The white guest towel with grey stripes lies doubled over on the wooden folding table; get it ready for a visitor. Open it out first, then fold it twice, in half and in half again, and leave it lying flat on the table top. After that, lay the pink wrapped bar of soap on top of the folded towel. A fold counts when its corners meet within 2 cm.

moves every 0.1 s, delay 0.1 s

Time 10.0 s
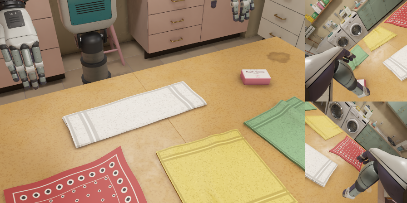C539 R431592395500600500541500409093t515490622i521603619m504605623r487605619l472601598e356589441 L550580450500600500459500591093t515510622i521397619m504395623r487394619l472398598e564576538

hold
R501505502t500504500i500497501m500496500r500496500l500498501 L496506499t500496500i500503501m500504500r500504500l500502501
R504512504t500507500i500494502m500493500r500493500l500495503 L490516498t500493500i500506502m500507500r500507500l500505503
R506520506t500510500i500491503m500490500r500490500l500493504 L483527497t500490500i500509503m500510500r500510500l500507504
R508525509501499500500t500511500i500490503m500489500r500490500l500494503 L479534496501499500500t500489500i500510503m500511500r500511500l500506503
R509529510t500511500i500489502m500489500r500489500l501493503 L477538494t500489500i500511502m500511500r500511500l501507503
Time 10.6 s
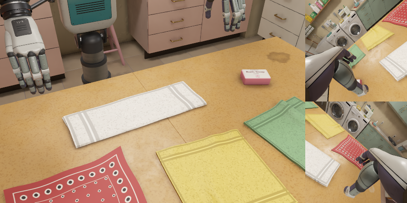C539 R433599397500600500541500409083t515498622i521596621m504597623r488597620l472596601e355591442 L544588449500600500459500591083t515502622i521404621m504403623r488403620l472404601e563580538

R510531510t500511500i500489501m500489500r500489500l501492503 L475540493t500488500i500511501m500511500r500511500l501508503
R511532510t500510500i500489501m500489500r500489500l501491503 L474542494500500501500t500490500i500511501m500511500r500511500l501509503
R511532510501499500500t500507500i500494500m500490500r500490500l500490503 L474542495500499501500t500493500i500506500m500510500r500510500l500510503
R510532510t500506500i500494500m500495500r500496500 L474542495t500494500i500506500m500505500r500504500e495517493
R509531510t500505500m500496500r500497500l500498501 L474541494501500500500t500495500m500503500r500503500l500502501
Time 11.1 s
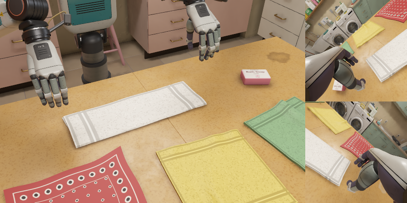C539 R439618402499600502543502410052t515514622i521581623m504580623r488580620l472582606e355601445 L529614445499600501457499590051t515486622i521419623m504420623r488420620l472418606e561592534

R509528510t500499500l500498500 L477537494t500501500m500502500l500502500
R508524508500499500500t501511498i500491500m500494499l500499500 L480532495t501489498i500509500m500506499
R506520506t500498500i500499500m500499500 L485525497500499501500t500502500i500501500m500501500
R505514505t500501500i500501500m500501500 L488519498t500499500i500499500
R503508504501500500500l500498501 L493512499l501502501
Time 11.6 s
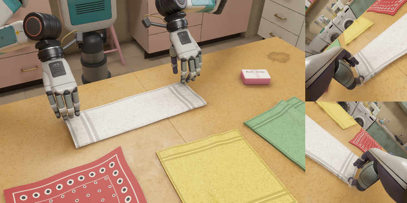C539 R443630406499600502544502410042t515519622i521575623m504576623r488579620l472580606e356606447 L519629443499600502456497590042t516481622i521425623m504424623r488421620l472420606e558599530

R501503502
Rl500499500
Rl500501500 L500499500l499499500
Ll499498500
R500503500 L499503500
R501509501 L499508500
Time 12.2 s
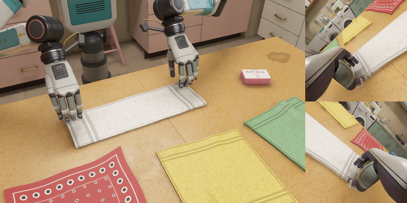C539 R444631407499600503544503410046t515517622i521578623m504578623r488579620l472580607e356608447 L518632443499600502457497590045t515482622i521422623m504422623r488421620l472421607e557601529

R501512502 L499512500
R501511502e498502502 L500512500
R501509501e499501501 L499509500
R501506500e500501501 L500506500
R501504501 L500504500
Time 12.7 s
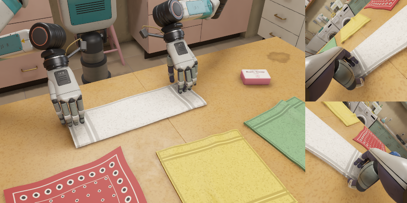C539 R444637407499600502544503410046t515517622i521578623m504578623r488579620l472580607e356609448 L518637443499600502456498590045t515482622i521422623m504423623r488421620l472420607e556603530

Lm500499500
hold
Rt500502500i500498500m500498500r500497500l500498500 Lt500498500i500502500m500501500r500502500l500502500
Rt500505500i500495500m500496500r500495500l500495501 Lt500495500i500505500m500504500r500505500l500505501
Rr500495500l500496501 Lr500505500l500504501
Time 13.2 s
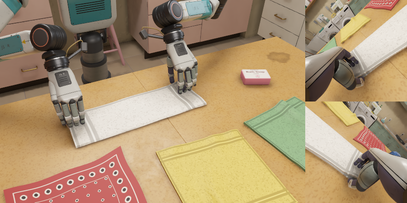C539 R444637407499600502543502410044t515518622i521577623m504577623r488578620l472579607e356609448 L518637442499600501456498590043t516482622i521423623m504423622r488422620l472421607e556603530

Rt500505500i500495500m500496500r500494500l500497501 Lt499496500i500505500m500504501r500506500l500503501
Rt500504500i500495500m500496500r500494500l500495500 Lt499496500i500505500m500504501r500506500l500504500
Rt500504500i500495500m500496500r500494500l500495500 Lt500496500i500505500m500504500r500506500l500505500
Rt500504500i500494500m500496501r500494500l500495500 Lt500496500i500506500m500505500r500506500l500505500
Rt500504500i500494500m500496501r500494500l500494500 Lt500496500i500506500m500505500r500506500l500507500
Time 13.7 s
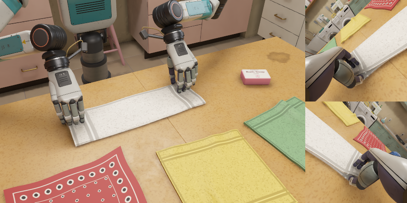C539 R445637407499600502544502410031t515525622i521571623m504571622r488569620l472571608e356609448 L518637442499600501456498590031t515475622i521430623m504430623r488431620l472428608e556603530

Rt500505500i500493500m500496501r500494500l500494500 Lt500495500i500507500m500504500r500506500l500507500
Rt499505500i500493499m500495500r500494500l501494500 Lt500495500i500507499m500504500r500506500
Rt499505500i500493499m500494500r500493499l501495500 Lt500495500i500507499m500504500r500507500l501504500
Rt500506500i500493499m500494500r500493499l500496500 Lt500495500i500506499m500504501r500507499l501504500
Rt500507499i500495499m500495500r500494500l500496500 Lt500494500m500503501r500507499l500504500
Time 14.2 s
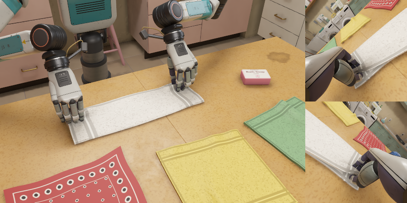C539 R445637407499600502544502410020t515529623i521563623m504564623r488560620l473563608e356609448 L518637442499600501456498590017t515470622i521438623m504437622r488440620l472436608e556603530

Rt500508499m500495500r500495500l500496500 Lt500494499i500504499m500504500r500506500l500504500
Rt500508499i500499500m500495500r500495500l500496500 Lt500494499i500505499m500505500r500505500l500504500
Rt500503499m500495500r500494500l500495499 Lt499493499m500505500r500505500l500504500
Rm500495500r500494500l500495499 Li499500500m500504500r500506500l500505499
Rm500495500r500495500 Lt499498499i500502499m500501500l500505499
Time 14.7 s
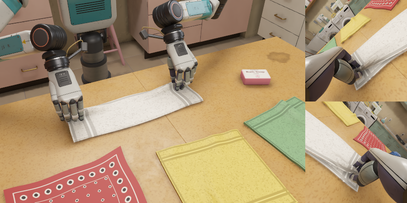C539 R445637407499600502544502410014t514530623i521561623m504556623r487551620l472555607e356609448 L518637442499600502456498590008t516465623i521442622m504442623r487449620l472444607e556603530

Rm500495500l500499500 Li500505499
Rt501511497i500497499m500499499r500503499 Li500503499m500499500l500501500
Rt502520494i499493498m501498498 Li500498500l500499500
Rt503527490i499489497m501496497r500503500 Li500499500l500501500
Rt503524490r500501500 Li500503499l500504499
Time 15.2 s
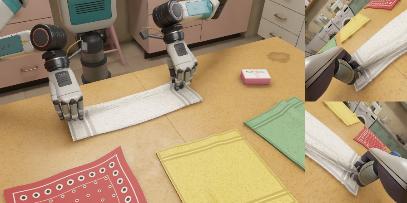C539 R445638407499600502544502410002t514538622i521557621m504553621r487552619l472554607e356609448 L518637442499600502456498590007t516465622i521443622m504443622r487452620l472446607e556603530

Ll501500500
Rt504521491i500491497m500495499r500499500l500498500 Li500498501l500502500
Rm500494499r500498500 Ll500501500
Ri500491497
Rt504522490m500494498l500499500 Li500502500
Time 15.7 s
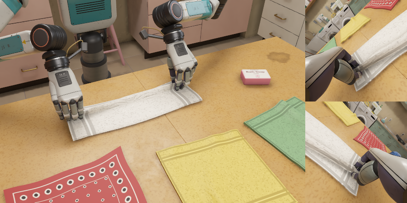C539 R445637407499600502544502410001t514538622i521556621m504552622r487550619l472552607e356609448 L518637442499600502456498590007t516465622i521442622m504443622r487452620l472450606e556603530

Rr500499500l500499500 Li500504499
Ri499490497 Li500504499
Li500505499
Rm501494498
Rt504523490l500499500 Li500505499
hold
Rm500493497r500499500 Li500505499
R499502500
Lt499497500i500501500r500498500l500499500
Lt500489497i499505499m500501500l500498500
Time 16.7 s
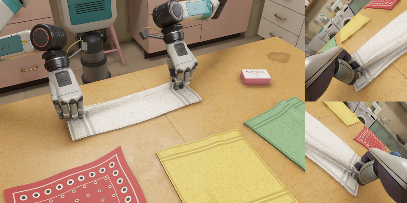C539 R445637407499600502544502410001t514538622i521555621m504552623r487549619l472551606e356609448 L518638442499600502456498590006t516466622i522446621m504444622r487452620l472450606e556603530

Lt501481493i499509497m500503499
Lt502477490i499512495m500505498
R499502500
Lt502478490r500501500l500501500
hold
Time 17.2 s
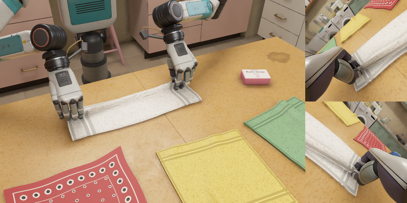C539 R445637407499600502544502410001t514538622i521555621m504552623r487548619l472551606e356609448 L518638442499600502456498590003t516463622i522445621m504444622r488450620l472448607e556603530

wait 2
R499500501 L499499501
R498489502 L499488504
R496475505 L497475506
R494462509499500500500 L495463509e504482495
R492456512 L492456512500500499500
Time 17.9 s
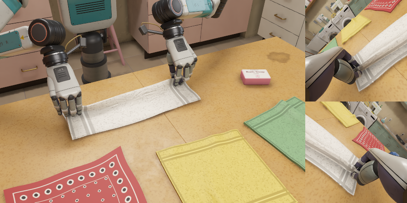C539 R444630409499600502544503410001t514538622i521555621m504552623r487548619l472551606e355606446 L517630444499600502456498590003t516463622i522445621m504444622r488451620l472449606e557599529

R490453515499500500500 L491452516499500499500
R489451518 L488451519
R487452521 L487452522e502476493
R486454523500500500500e493470496 L486454523e504463496
R484456525e487459498 L484456525e505452501
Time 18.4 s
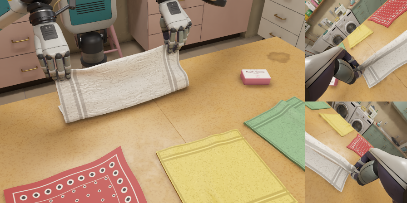C539 R439607417500600501543501410001t514538622i521555621m504552623r487548619l472551606e355597444 L512607453499600500456499590003t516463622i522445621m504444622r488451620l472449606e559590526

R482457528502500501500e484454501 L483457528502500501500e504448504
R481461531504500502500e483454504 L481461530503500502500e500448507
R480465532505500502500e484457508 L480465531505500502500e499450509
R482473527507500503500e488467507 L483473528508501503500e497459508
R488486518510500505500e495477505 L488485518510500505500e496472506
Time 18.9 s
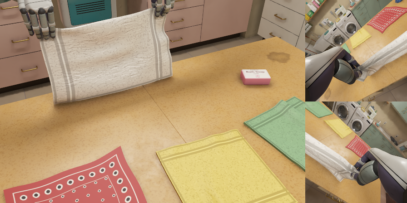C539 R428583435497600505543506410001t514538622i521555621m504552623r487548619l472551606e345571446 L501583470498600506456494590003t516463622i522445621m504444622r488451620l472449606e559558530

R500510497512500506500e502492499 L500511496511500506500e499490503
R511531477512500506500e510508494 L511532477512500506500e500508496
R517539466511500505500i500490497e516515490 L517539466511500506500e500519489
R519537463509500504500 L518538462509500505500e499522484
R519534462508500504500t504524489 L519534462508500504500e496519482
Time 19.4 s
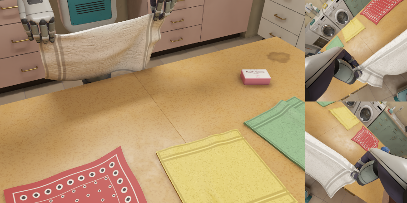C539 R430592430488596525542527413001t514537622i521555621m504552623r487548619l472551606e349572444 L503592465488596525458473587003t516463622i522446621m504444622r488451620l472449606e559559528

R519533461507500504500t503525489m500492497r500499500l500499500 L519532462508500504500e494518480
R520533459507500504500 L521533459507500504500e491517477
R522533459508500504500i498490496 L522535459508500504500e488517474
R521533460508500504500t503526489 L521534460508500504500e485516472
R520533461508500504500 L520535461509500505500e481515469
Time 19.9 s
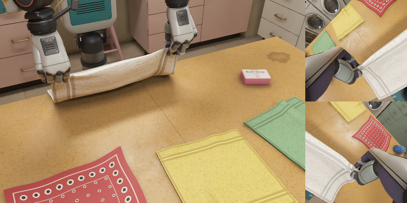C539 R440610409481590540539545419001t515537623i521554621m503551623r487547619l472550606e365579437 L513610444481590540461456581003t516463622i522446621m504445622r488451620l472449606e554569516

R519534461508500504500i500489496 L519535461509500505500
R518533462508500504500 L518534462509500504500
R516529467507500504500 L516530467508500504500
R514525472506500503500 L514526472507500503500
R511519478504500503500 L511521478505500502500
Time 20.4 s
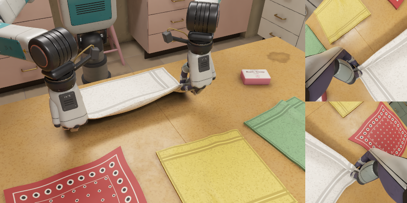C539 R449628389474579555535561428001t515538623i521555621m503551623r487547619l472550606e391583433 L523627424473579555466438571003t516464622i522446621m504445622r488451620l472449606e539577497

R508514484503500502500 L508515485504500502500
R504506492 L504508493
R501501498
hold
hold
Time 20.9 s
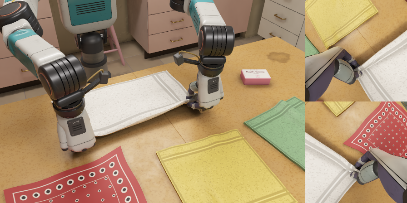C539 R453634381472575559533566432001t515538623i521555621m503551623r487547619l472550606e410582435 L526634417470574560468433567003t516464622i522446621m504445622r488451620l472449606e525579486

hold
Ri499489496r500501500 Li498511496r500499500l500499500
Rt502516492i499495498m501499498r499506501l499505501 Lt501486494i499505499m500499500r499494501l499494501
Rt501499497i500507501m501513501r499516501l499512502 Lt500501498i499492502m500490501r499485501l499487502
Rt500487499i500515502m500517501r499524502l500520502 Lt499511499i499486502m500484501r500480500l500480501
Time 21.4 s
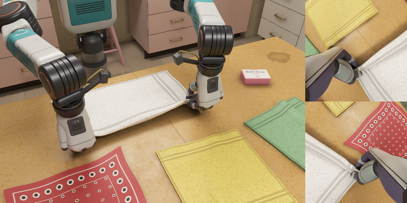C539 R453634381472576559533565432001t515538623i521556621m503552623r487551620l471552607e409582435 L526634417471574560468433567004t516464622i522445621m504444622r487448620l472446607e526579486

Rt500483500i500516502m501520501r500515500 Lt499514500i499485502m500486501r501486499
Rm501511499r502507499l501509500 Lt499513501i500486501l501491500
Rt500494500i500504500r501504498l501506499 Lt500506501i500493500r500495499l501495500
Rt500499500m500500499 Lt500501500i500498499
hold
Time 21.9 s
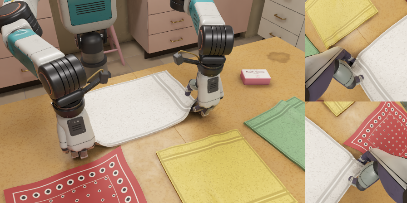C539 R453634381472576559533565432034t515523622i521572623m504572623r488569620l472570608e409582435 L526634417470574560468433567034t515477622i521428623m504428623r488431620l472428608e526579486

Rr500501500l501501500 Li500501500
Rt500499500i500501500m500501500r500502500l500502500 L500500500499501499500t500501500i500499500m500499500r500498500l500499500
R500499500496500499500t500495500i500505500m500505500r500505500l500505500 L500499500496501498500t500505500i500495500m500495500r500495500l500495499
R500498500492500497500t500492500i500508500m500508500r500508500l500508499 L500498500492500496500t500508500i500492500m500492500r500492500l500492499
R499497501489500494500t500489500i500510500m500510500r500510500l500510498 L500497501489499494500t500511500i500490500m500490500r500490500l500492498
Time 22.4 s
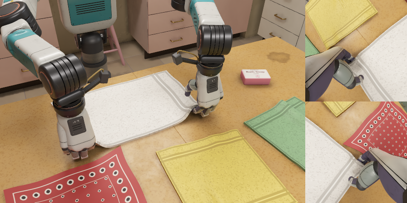C539 R453634381473578556533562429039t515521622i521575623m504575623r487575619l472577607e403583434 L526634416473577557467437570039t515479622i521425623m504425623r487425619l473423607e531579490

R499497502487500493500t500489500i500511500m500511500r500511500l500510498e458504497 L499496502487500493500t500512500i500489500m500489500r500489500l500490497e529495524
R499498502486500493500t500488500i500511500m500511500r500511500l500508498 L499497503485500493500t500512500i500489500m500489500r500489500l500490497
R499498503485500492500t500490500i500510499m500510500r500510500l500508497 L499498503484500493500t500510500i500490499m500490500r500490500
R499499504485500492500l500506498 L499500503484500493500l500494498
R498499504485500492500 L498500503484500493500
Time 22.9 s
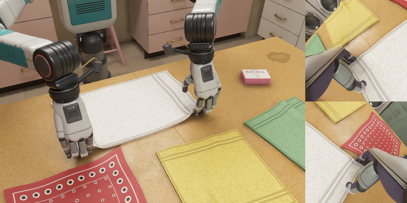C539 R453633381484593533540536416071t515505622i521591622m504591623r487591619l472590604e382586434 L526634417484593534460463584071t515495622i521409622m504409623r487409619l473410604e545578503

R498501505484500492500 L497501505484500492500
R497503505484500492500 L497502506484500492500
R497504506485500492500 L497503506485500493500
R498503505486500492500 L498504505485500493500e510504516
R501501498487499493500 L501502498486500493500e506502510
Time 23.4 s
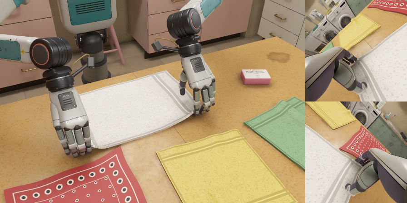C539 R452635383498600503543504410075t515503622i521593622m504592623r487593619l472593603e366591438 L526635418498600504457496590075t515497622i521408622m504407623r487407619l472407603e553581514

R505501487490499495500 L507500488489500495500
R512500470495500497500 L516499473
R519497457500500500500e535495490 L524498460500500500500
R521491453503500502500e547488488 L525492455504500502500
R518484459505500503500t500501500i500498500m500499500r500498500l500499501e549485491 L522483461505500503500t500499500i500502500m500501500r500502500l500501501
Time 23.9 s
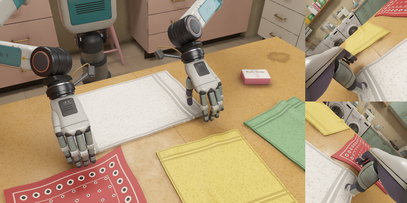C539 R457635370504600492544491410075t515503622i521593622m504592623r487593619l472593603e372592437 L532635407504600492457509590075t515497622i521408622m504407623r487407619l472407603e550582510

R507470484505500502500t500505500i500495501m500495500r500494500l500496502e525481495 L508469485504500502500t500495500i500505501m500505500r500506500l500504502
R495460512503500502500t500508500i500492501m500492500r500491500l500493503 L494460511503500501500t500492500i500508501m500508500r500509500l500507503
R484468533t500511500i500491501m500489500r500489500l500491503 L483468532t500489500i500508501m500510500r500511500l500509503
R479485544t500509500i500495500m500490500r500495500l500494502 L477485543t500491500i500505500m500510500r500505500l500509503
R477498547t500507500i500497500m500495500r500495500l500495501 L476498546t500493500i500503500m500505500r500505500l500504501e521494531
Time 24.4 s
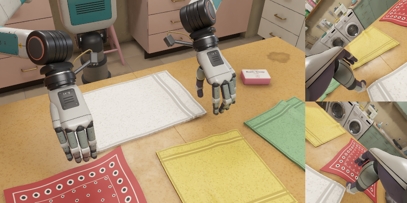C539 R459621367500600499544499410060t515510622i521585623m504585623r487585619l472586605e379584434 L534621404501600499456501590060t515490622i521415623m504415623r487415619l472414605e548574506

R476502547500501499500i500498500m500497500r500496500l500497501 L475502546500500500500i500502500m500504500r500504500l500503501
R475504548t500498500i500496500 L475504548500500500500t500502500i500503500
R476506548500500500500t500499500r500498500e462500514 L476505548499500500500t500501500
R477508548500499500500t500501500 L477508548t500499500i500502500
R477509548500500500500t500501500i500501500m500499500 L476510548500500500500t500499500i500498500e509502521
